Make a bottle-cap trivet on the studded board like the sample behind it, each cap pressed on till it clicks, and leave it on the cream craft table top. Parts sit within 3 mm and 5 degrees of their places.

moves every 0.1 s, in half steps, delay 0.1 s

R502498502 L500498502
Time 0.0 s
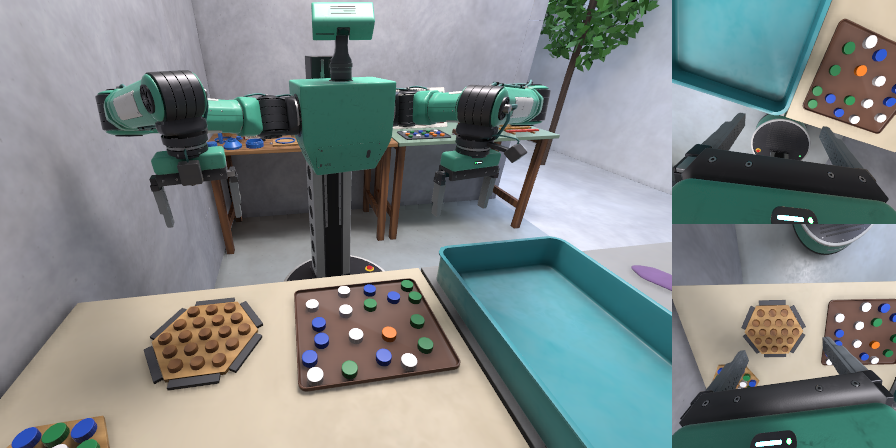C531 R436571378500600499595500530110e373534444 L567579402500600499405499470110e628536472

B504503500
L502498504 B515509500
R504498502 B526515500
B531518500
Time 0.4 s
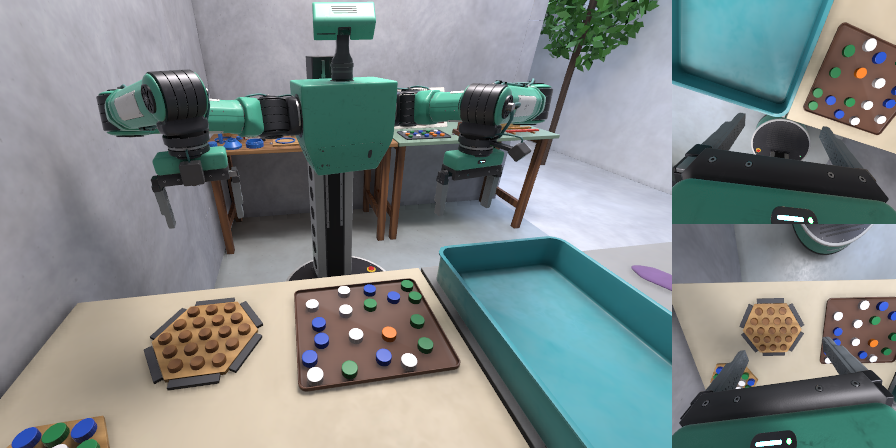C531 R438570375501600499595500530110e375534442 L569578400500600499405500470110e630536470

B526515500
B514508500
hold
hold
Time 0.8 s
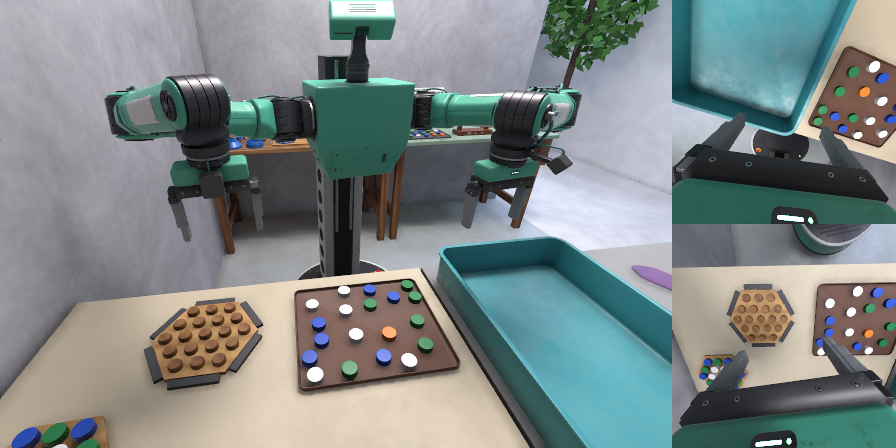C531 R448571367500600500595500531110e384534434 L579580392499600500405499470110e639536463

R496496504
hold
hold
hold
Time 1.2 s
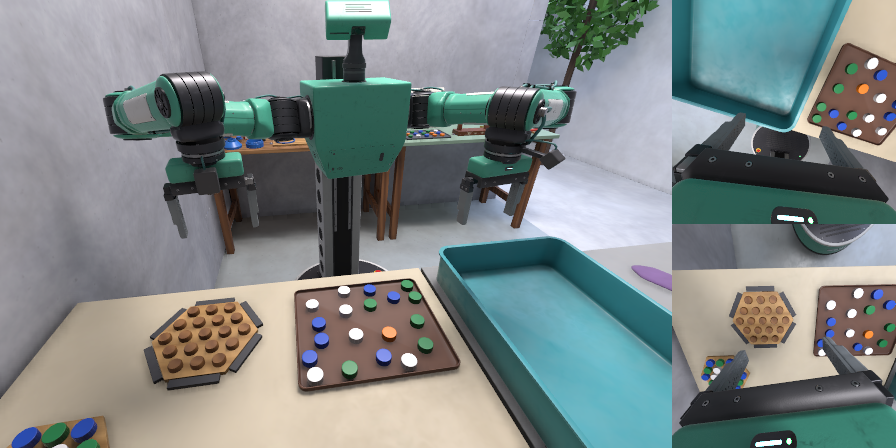C531 R447571368500600500595500530110e383534434 L577579393500600500405500470110e639536463

hold
hold
hold
hold
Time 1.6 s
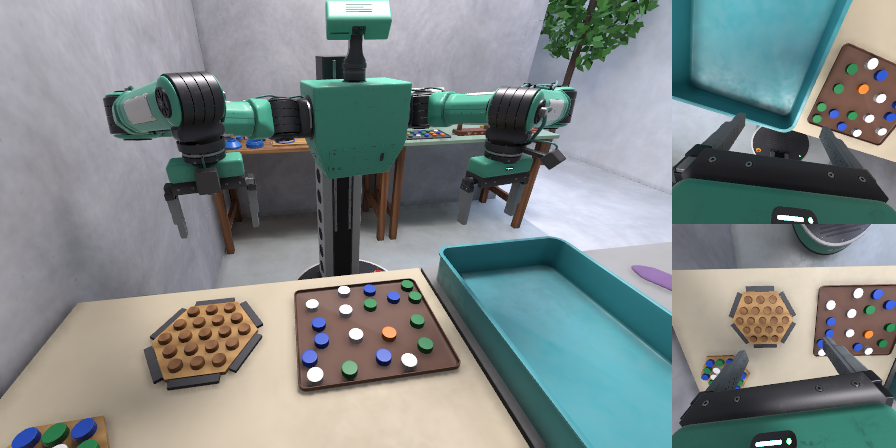C531 R446571368500600499595500530110e383534434 L577579393500600500405500470110e639536463

R526502501500500500460 L500476498496500498500
R552506500500502502460 L497448494490502497500
R580516497500508502460 L495424492485502496500
R600524493500516500460 L497416492483502494500
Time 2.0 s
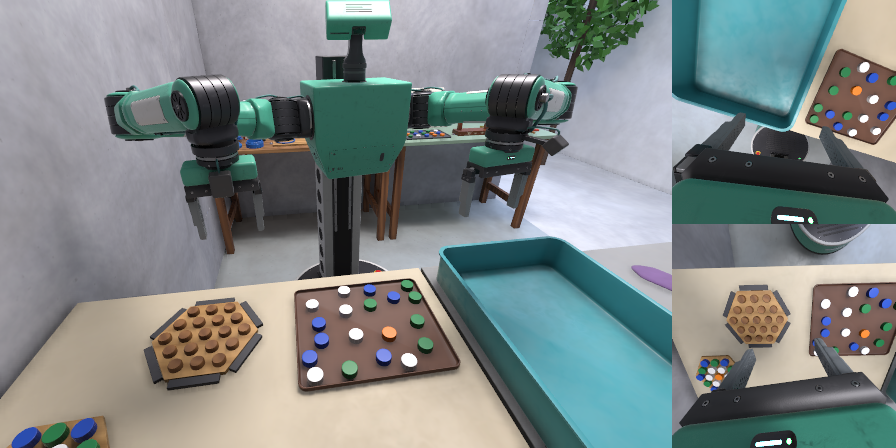C531 R454572368499600500596501529077e386533432 L577572392501600495404500471110e638533463

R610532494500520500469e568492444 L493408493481502494500e486448503
R610536494500520500500e571492448 L492406497481502494500
R608540495500520500500e577498448 L490406501483502494500
R606544495500520498500e577504452 L490408503483502494500
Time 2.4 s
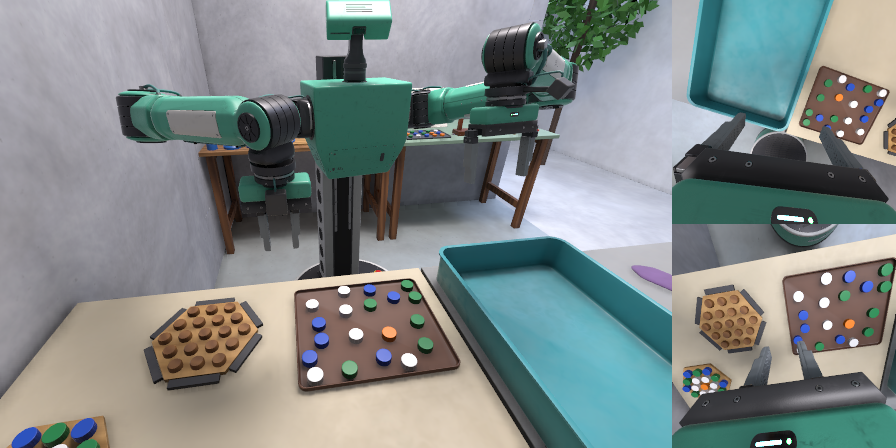C531 R476579365499600500599501516039e399531421 L575553390505598482404500472110e636523464

R606548495498520498500 L488406505481502494500
R604550495498520500500 L489408509481502494500
R600552495500520500500 L491418511483502494500
R598558494500522498500 L491428511487502493500
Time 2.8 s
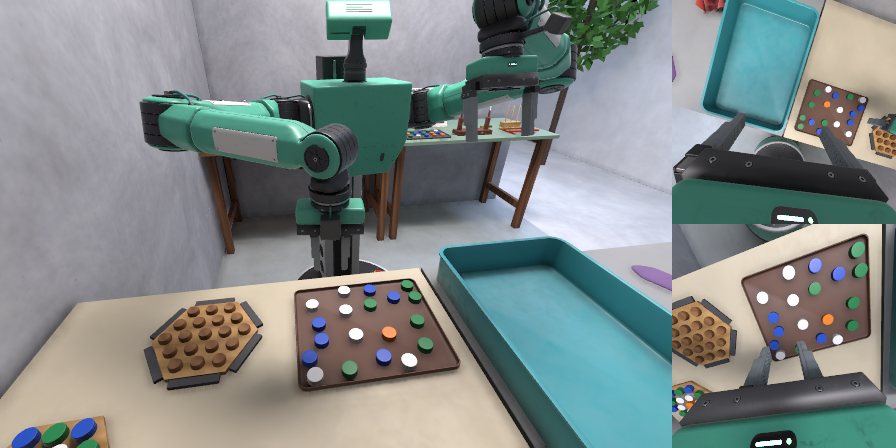C531 R498590363499600500600501501039e416533411 L573535391509595470404501473110e634513466

R594566494498522498500 L491444509489502495500
R588570495498520500500 L493460509492500497500
R574570496498520500500 L497478506
R560564498498518498500
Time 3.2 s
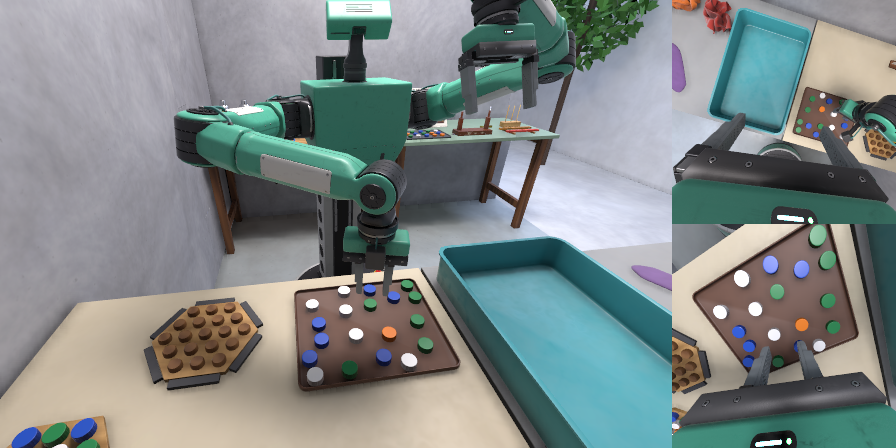C531 R517604362499600500599501485039e434538404 L571524392512592463403502474110e632507468

R538554498500512498500e543524491
R522542500
R510524501
R504514504
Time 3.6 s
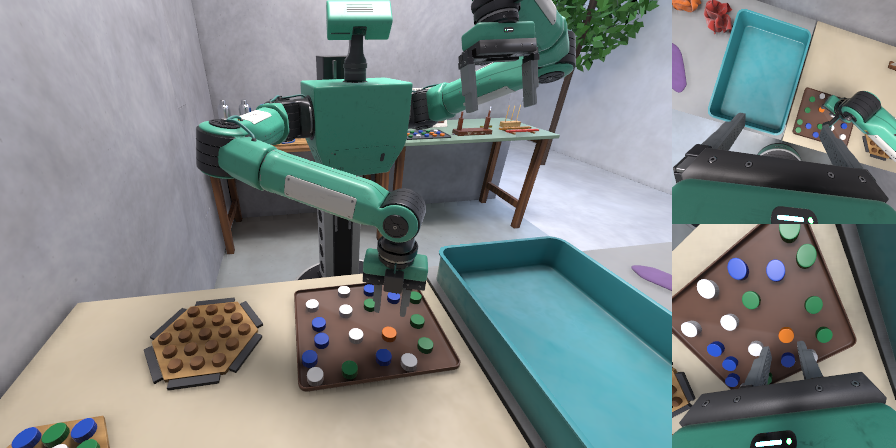C531 R525615361500600501598500478039e443544402 L571524392512592463403502474110e631507468

R500506502
hold
hold
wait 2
R500496502 L500498504
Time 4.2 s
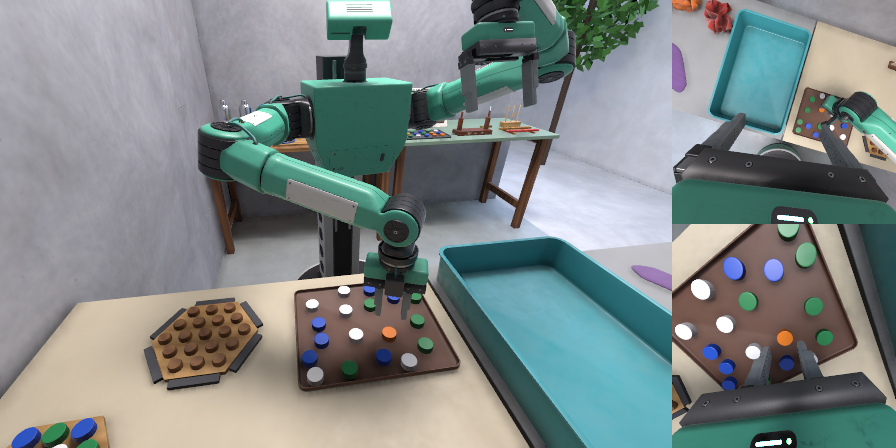C531 R525617361500600500598500478039e444545402 L571524392512592463403502474110e632507468

R500494504 L501496506
hold
hold
R498498502
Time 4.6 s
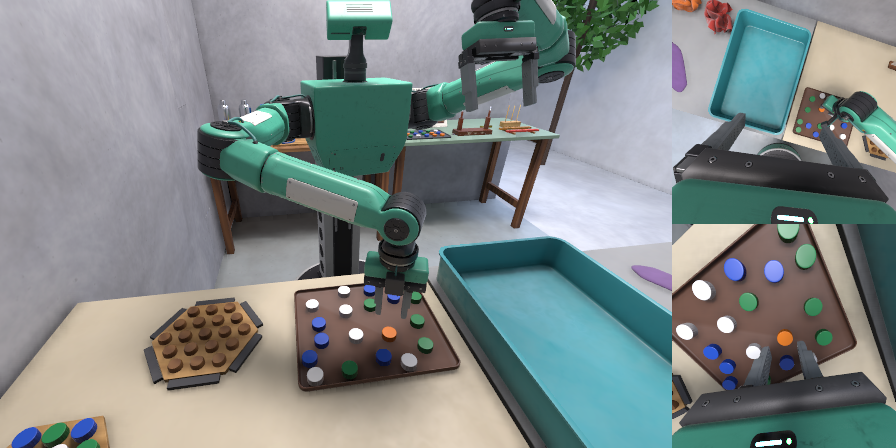C531 R525616361500600500598500478039e443545402 L571524393512592463403502474110e632507468

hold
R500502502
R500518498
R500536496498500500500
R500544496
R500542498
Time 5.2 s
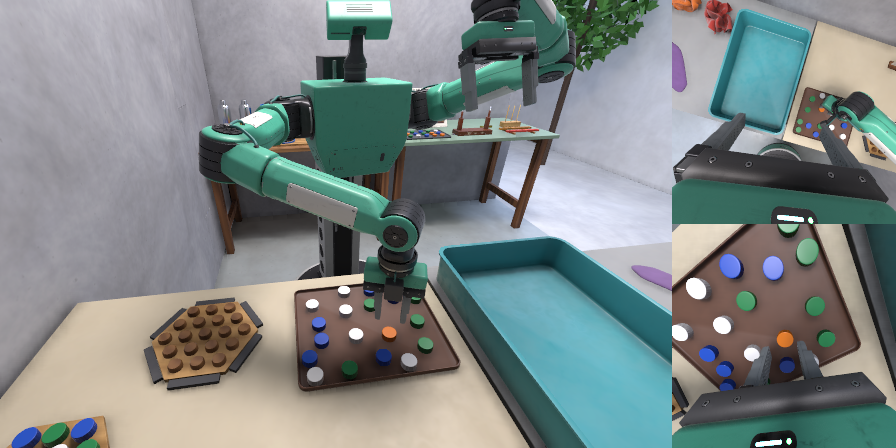C531 R525621360500600500598500478039e444547402 L571524393512592463403502474110e632507468

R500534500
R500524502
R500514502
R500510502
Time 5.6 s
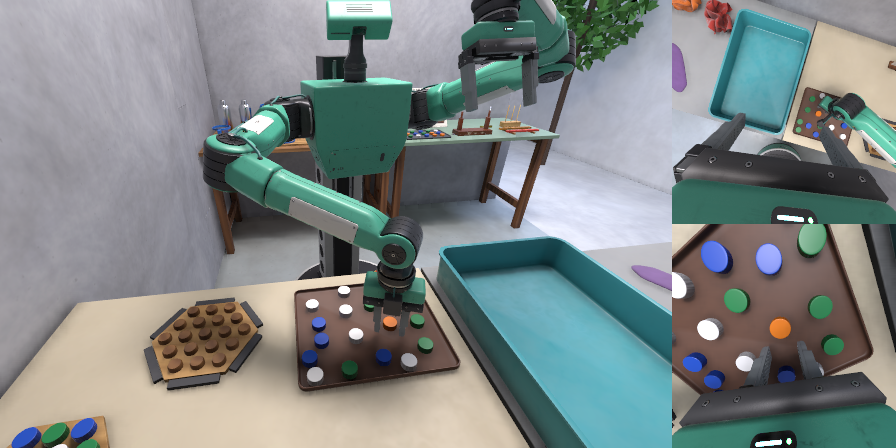C531 R525628360500600500598500478039e445551402 L571524393512592463403502474110e632507468

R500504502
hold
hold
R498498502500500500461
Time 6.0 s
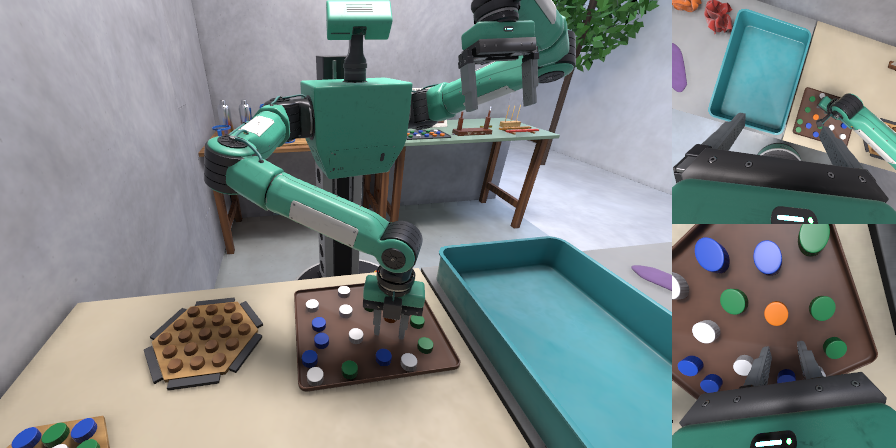C531 R525630360500600500598500478039e445552402 L571524393512592463403502474110e632507468

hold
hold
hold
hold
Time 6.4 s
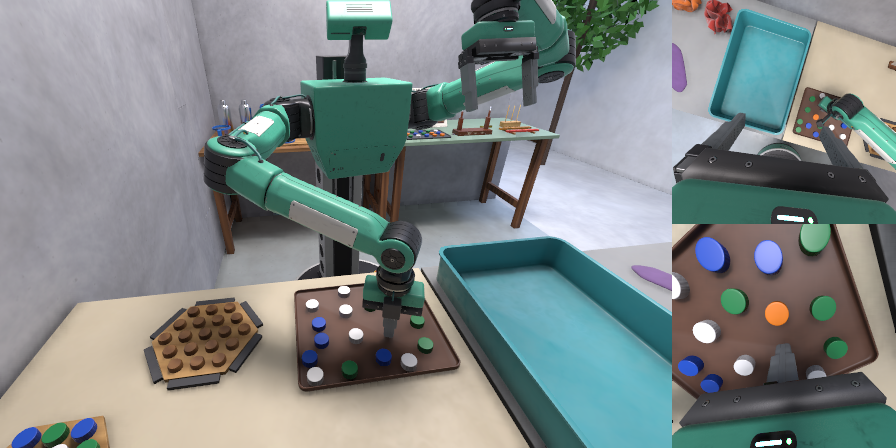C531 R525630360500600500598500478000e445552402 L571524393512592463403502474110e632507468

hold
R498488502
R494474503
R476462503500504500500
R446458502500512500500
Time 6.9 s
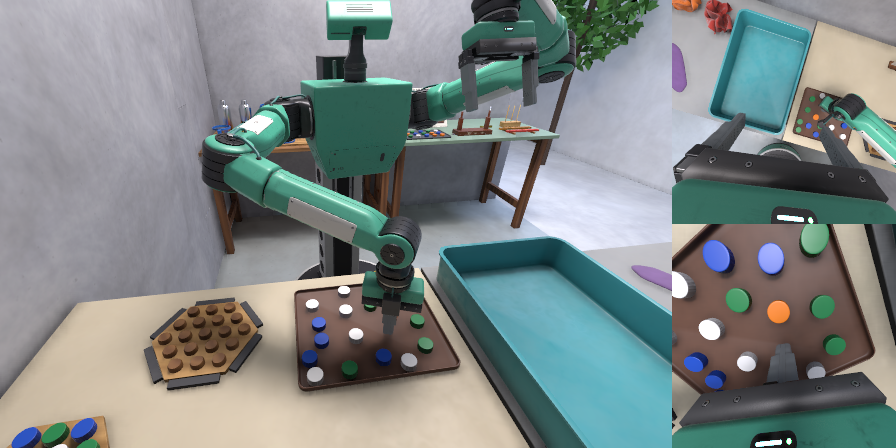C531 R524627360500600500598500478000e444550402 L571524393512592463403502474110e632507468

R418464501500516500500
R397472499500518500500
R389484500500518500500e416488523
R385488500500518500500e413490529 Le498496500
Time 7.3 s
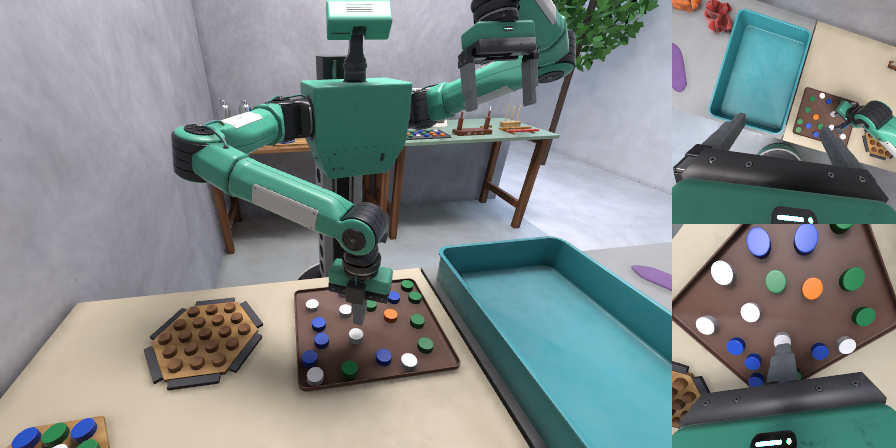C531 R506620360500600499594500467000e430547405 L571524393512592463403502474110e632507468

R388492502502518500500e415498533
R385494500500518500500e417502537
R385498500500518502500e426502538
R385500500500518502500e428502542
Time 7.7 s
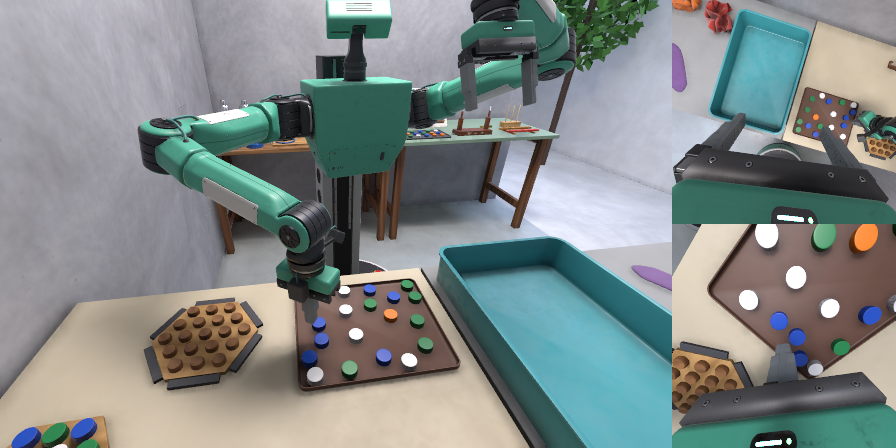C531 R482619360500600499589499455000e410545412 L571524393512592463403502474110e632505469

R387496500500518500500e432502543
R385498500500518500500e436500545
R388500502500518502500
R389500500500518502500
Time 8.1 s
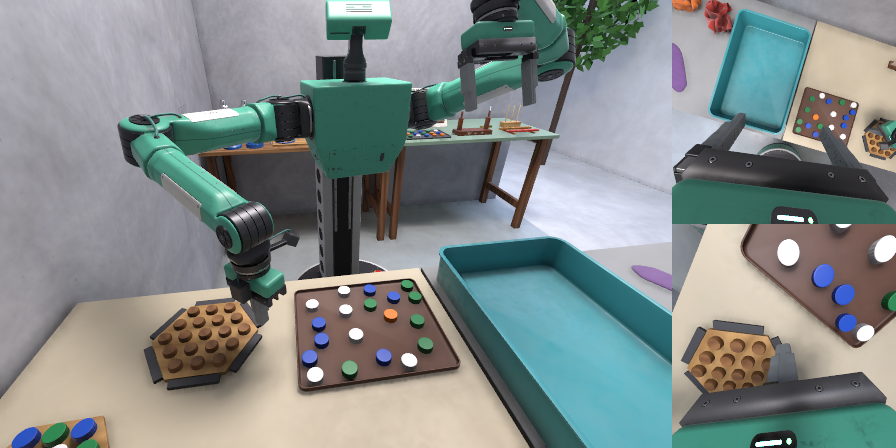C531 R457620360500600500582500443000e394545423 L571524393512592463403502474110e632506469

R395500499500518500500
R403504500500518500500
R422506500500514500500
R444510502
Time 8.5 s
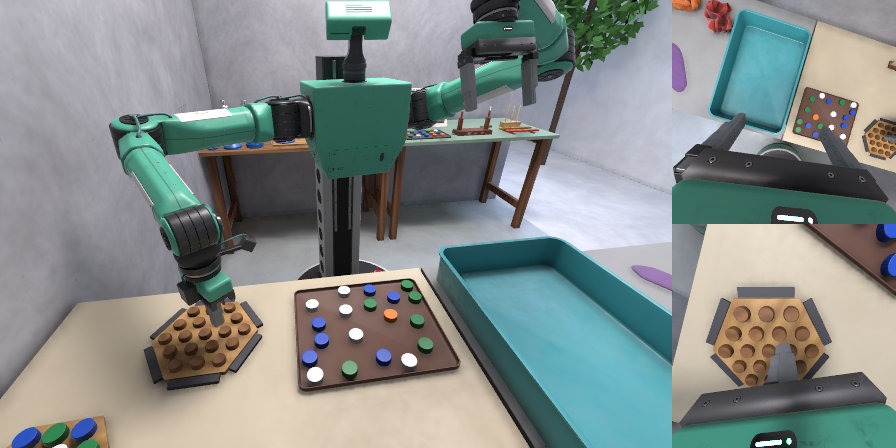C531 R436621359500600500574500433000e383546433 L571524393512592463403502474110e632506469

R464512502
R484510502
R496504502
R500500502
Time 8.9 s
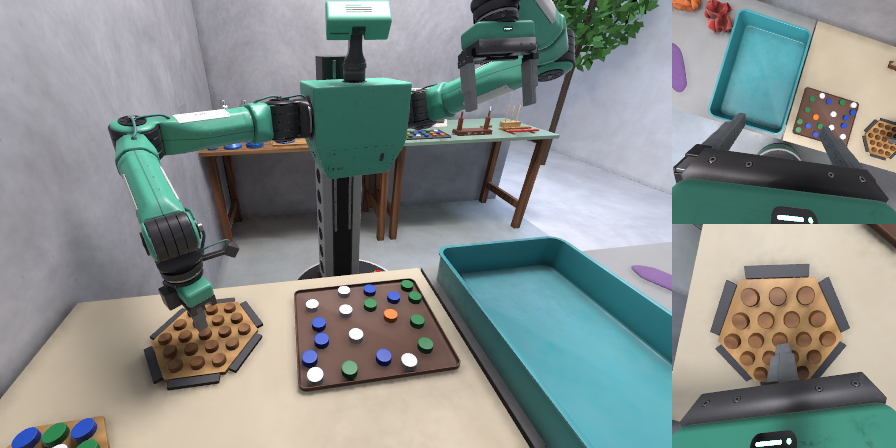C531 R429623359500600500573500432000e380548436 L571524393512592463403502474110e632506469

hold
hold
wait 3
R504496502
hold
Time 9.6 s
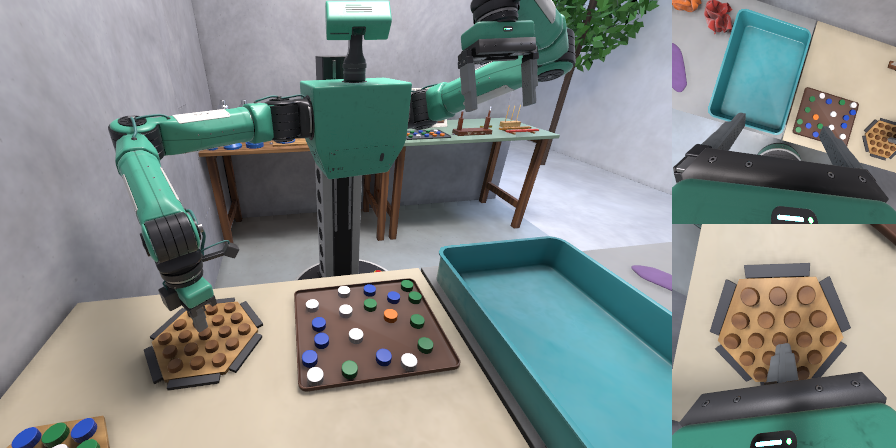C531 R429623359500600500573500432000e380548436 L571524393512592463403502474110e632506469

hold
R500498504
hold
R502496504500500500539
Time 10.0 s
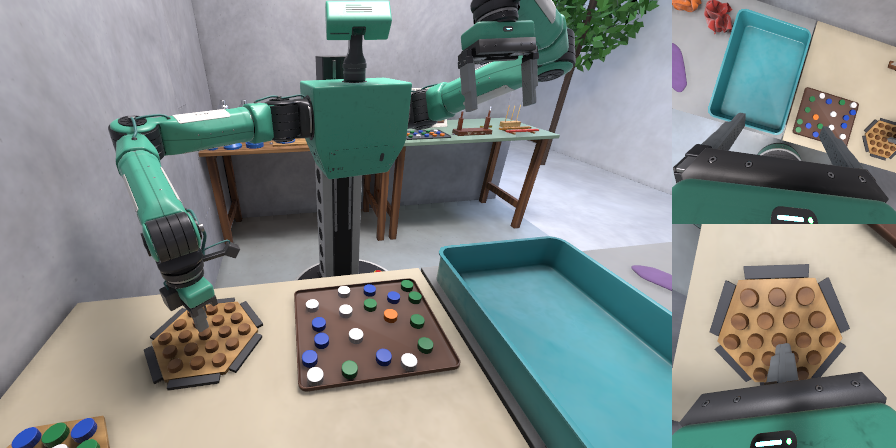C531 R429623359500600500573500432000e380548436 L571524393512592463403502474110e632506469

R515488504
R531480505
R555480510
R580484514e533486466
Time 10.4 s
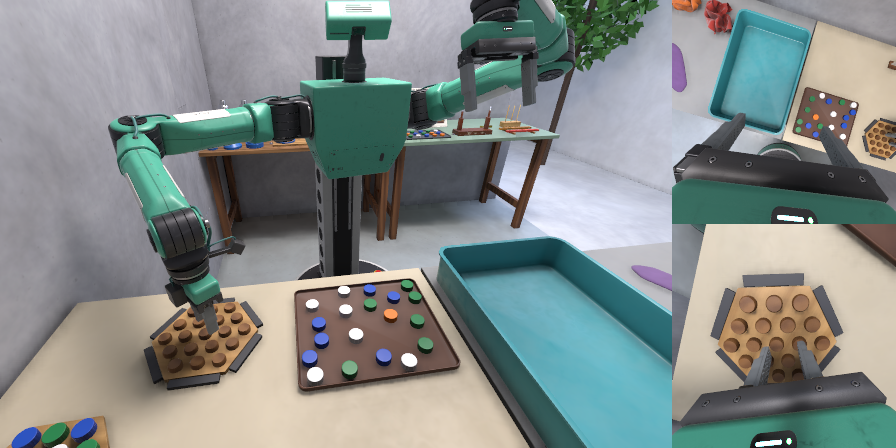C531 R433621360500600500573500432039e381547435 L571524393512592463403502474110e632506469

R600490517
R611492518
R615496520
R617496520
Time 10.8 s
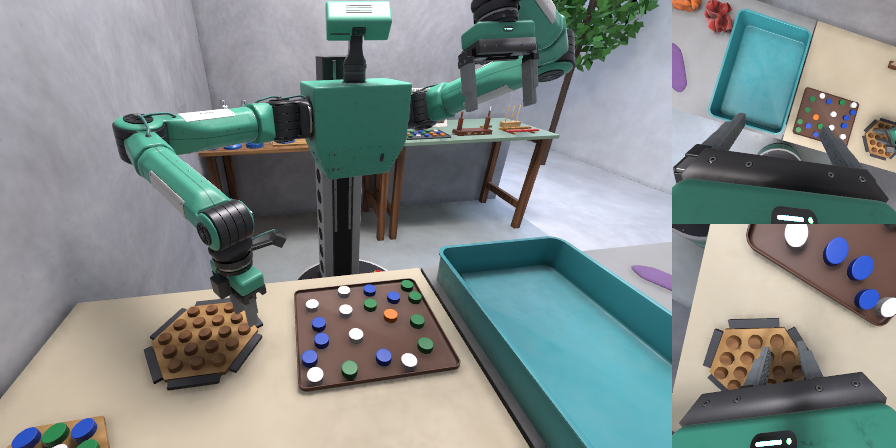C531 R455620363500600500573500432039e388545428 L571524393512592463403502474110e632506469

R617496518500500500500
R615498518e575496448
R615498520e581494449
R617498520
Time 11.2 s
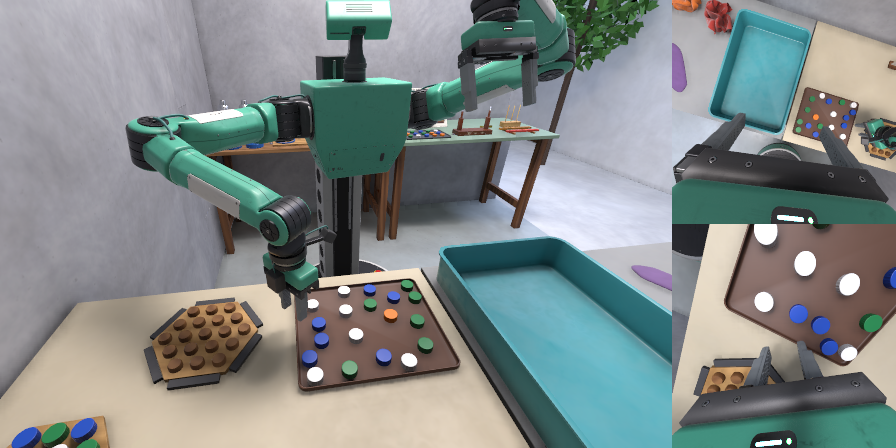C531 R479619366500600500573500432039e401545418 L571524393512592463404502474110e632506469

R617500520
R617500520
R617502520
R613504518e601502467
